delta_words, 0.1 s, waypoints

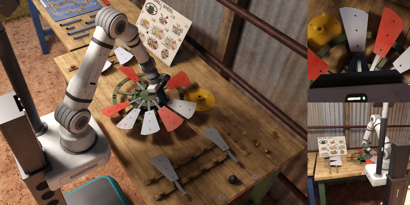R 80 1125 1071, 40 89 -21, -46 0 -89, 11. Base. Camera 1202, 2 73 68, 100 -2 0

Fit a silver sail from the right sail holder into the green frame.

R up 1 cw 1 open 13 B500500500
